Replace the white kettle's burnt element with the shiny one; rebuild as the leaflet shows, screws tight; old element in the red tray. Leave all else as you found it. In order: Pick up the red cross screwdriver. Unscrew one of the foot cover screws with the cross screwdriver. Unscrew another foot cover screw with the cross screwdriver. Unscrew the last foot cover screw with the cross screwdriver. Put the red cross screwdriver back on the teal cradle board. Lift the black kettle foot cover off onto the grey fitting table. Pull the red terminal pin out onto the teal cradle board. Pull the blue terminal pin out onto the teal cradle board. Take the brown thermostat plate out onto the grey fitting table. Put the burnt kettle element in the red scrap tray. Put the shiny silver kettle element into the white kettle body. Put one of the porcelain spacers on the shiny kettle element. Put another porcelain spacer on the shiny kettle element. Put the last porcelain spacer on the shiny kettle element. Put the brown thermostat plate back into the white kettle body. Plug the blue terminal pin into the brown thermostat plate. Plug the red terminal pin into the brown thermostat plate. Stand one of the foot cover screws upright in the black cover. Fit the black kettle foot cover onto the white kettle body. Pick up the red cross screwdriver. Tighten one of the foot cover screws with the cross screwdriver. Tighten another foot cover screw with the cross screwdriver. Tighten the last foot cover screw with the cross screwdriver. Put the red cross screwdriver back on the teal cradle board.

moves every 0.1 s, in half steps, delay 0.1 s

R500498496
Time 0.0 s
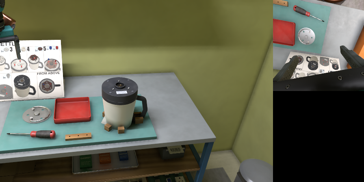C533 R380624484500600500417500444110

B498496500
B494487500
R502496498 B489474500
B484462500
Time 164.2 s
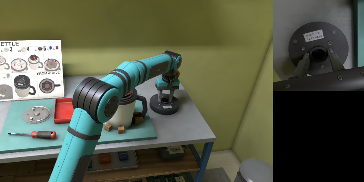C533 R553695532500600500402500482058

hold
R500490498
R500478496
R497458494500502500464
R491434491
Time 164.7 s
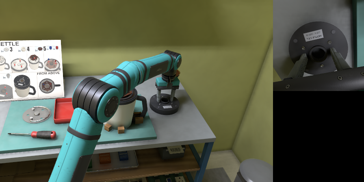C533 R553693532500600500402500482060

R476414481500508500500
R459400469502514500500
R442394458502520500500
R435394453500522500500
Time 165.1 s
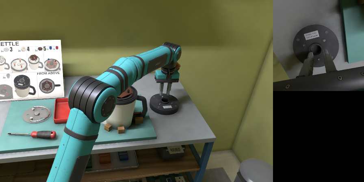C533 R550682529500600500401500486025

R431394452500524500500
R431396452500524500500
R429398448500526500500
R424404443500526500500
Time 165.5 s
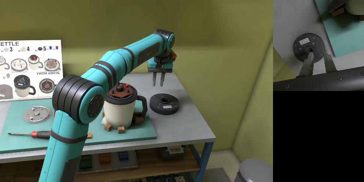C533 R538664522500600501400500500025

R416414439500526500500
R409426434500524502500
R405438431500524502500
R399452429500524502500
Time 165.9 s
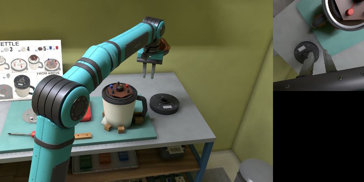C533 R524649512501600501401501515025

R405464433500522500500
R418476441500520500500
R438492455500514500500
R459512469500510502500
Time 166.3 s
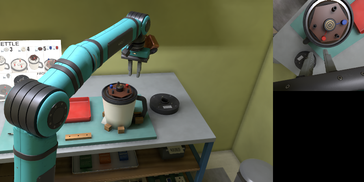C533 R508642501501600501404500528025

R476522481
R487522489
R495516493
R498508496
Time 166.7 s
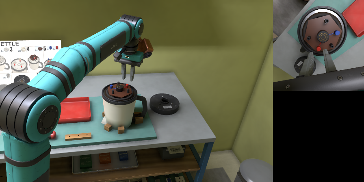C533 R502645497500600500405500533025

hold
hold
hold
R498504498
R498514498
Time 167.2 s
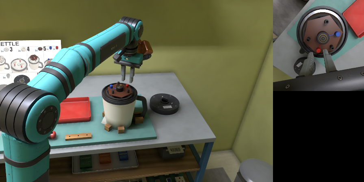C533 R502647497500600500405500533025

R498524498
R498530496
R500526496
R500520496
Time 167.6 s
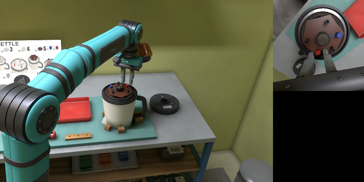C533 R502651497500600500405500533025

hold
hold
R498498498
R498498498500500498475
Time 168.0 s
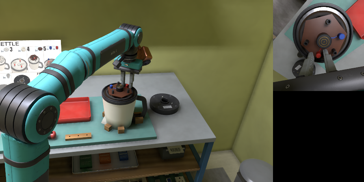C533 R502653497500600500405500533025

hold
hold
hold
R500490498
